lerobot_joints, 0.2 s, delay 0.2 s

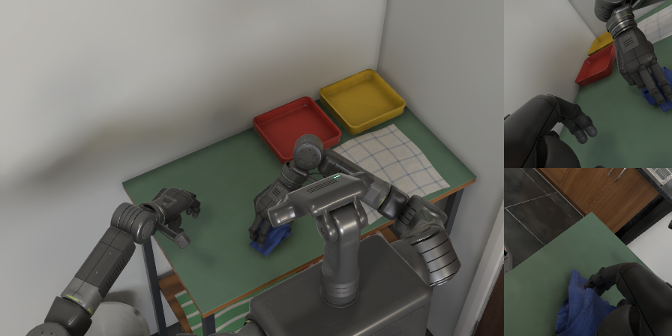R joints 42 33 -33 102 82 -92 -53, 424 -125 20, 0 2 -100, -14 99 2, 83, tips 15 -3 124, 24 96 126, 6 96 125, -10 40 66, -21 39 59. L joints 78 51 -73 113 83 -45 -2, 480 80 132, 13 -23 -97, -47 84 -26, 34, tips 15 -22 125, 24 -71 125, 7 -72 125, -10 -40 66, -22 -39 59. Torso joints 242. Base. Camera -536 502 1588, 56 -33 -76, -51 -86 -1
{"right_j1.pos": 42.3, "right_j2.pos": 32.9, "right_j3.pos": -33.1, "right_j4.pos": 101.5, "right_j5.pos": 81.7, "right_j6.pos": -91.7, "right_j7.pos": -53.2, "right_grip.pos": 87, "right_thumb_x.pos": 14.8, "right_thumb_y.pos": -2.5, "right_thumb_z.pos": 124.2, "right_index_x.pos": 23.9, "right_index_y.pos": 95.7, "right_index_z.pos": 125.6, "right_middle_x.pos": 6.3, "right_middle_y.pos": 96.1, "right_middle_z.pos": 125.4, "right_ring_x.pos": -9.5, "right_ring_y.pos": 40.2, "right_ring_z.pos": 65.7, "right_little_x.pos": -21.1, "right_little_y.pos": 39.1, "right_little_z.pos": 59.5, "left_j1.pos": 77.5, "left_j2.pos": 51.3, "left_j3.pos": -72.7, "left_j4.pos": 112.8, "left_j5.pos": 82.8, "left_j6.pos": -45.3, "left_j7.pos": -2.3, "left_grip.pos": 36, "left_thumb_x.pos": 15.1, "left_thumb_y.pos": -22.3, "left_thumb_z.pos": 124.6, "left_index_x.pos": 23.8, "left_index_y.pos": -71.4, "left_index_z.pos": 125.4, "left_middle_x.pos": 6.5, "left_middle_y.pos": -71.6, "left_middle_z.pos": 125.1, "left_ring_x.pos": -10.0, "left_ring_y.pos": -40.0, "left_ring_z.pos": 66.1, "left_little_x.pos": -21.7, "left_little_y.pos": -39.4, "left_little_z.pos": 59.2, "t1.pos": 241.7, "forward.pos": 0.0, "left.pos": 0.0, "turn_left.pos": 0.0}

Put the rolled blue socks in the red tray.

{"right_j1.pos": 42.1, "right_j2.pos": 32.9, "right_j3.pos": -33.2, "right_j4.pos": 101.5, "right_j5.pos": 81.6, "right_j6.pos": -91.5, "right_j7.pos": -53.3, "right_grip.pos": 54, "right_thumb_x.pos": 14.9, "right_thumb_y.pos": 15.2, "right_thumb_z.pos": 124.3, "right_index_x.pos": 23.8, "right_index_y.pos": 79.4, "right_index_z.pos": 125.7, "right_middle_x.pos": 6.3, "right_middle_y.pos": 78.9, "right_middle_z.pos": 125.4, "right_ring_x.pos": -9.6, "right_ring_y.pos": 40.1, "right_ring_z.pos": 65.7, "right_little_x.pos": -21.0, "right_little_y.pos": 39.9, "right_little_z.pos": 58.5, "left_j1.pos": 77.5, "left_j2.pos": 51.3, "left_j3.pos": -72.7, "left_j4.pos": 112.8, "left_j5.pos": 82.8, "left_j6.pos": -45.3, "left_j7.pos": -2.3, "left_grip.pos": 35, "left_thumb_x.pos": 15.3, "left_thumb_y.pos": -22.4, "left_thumb_z.pos": 124.6, "left_index_x.pos": 24.1, "left_index_y.pos": -71.4, "left_index_z.pos": 125.6, "left_middle_x.pos": 6.5, "left_middle_y.pos": -71.8, "left_middle_z.pos": 125.2, "left_ring_x.pos": -10.1, "left_ring_y.pos": -40.0, "left_ring_z.pos": 66.2, "left_little_x.pos": -21.0, "left_little_y.pos": -39.7, "left_little_z.pos": 58.4, "t1.pos": 241.7, "forward.pos": 0.1, "left.pos": 0.0, "turn_left.pos": 0.0}
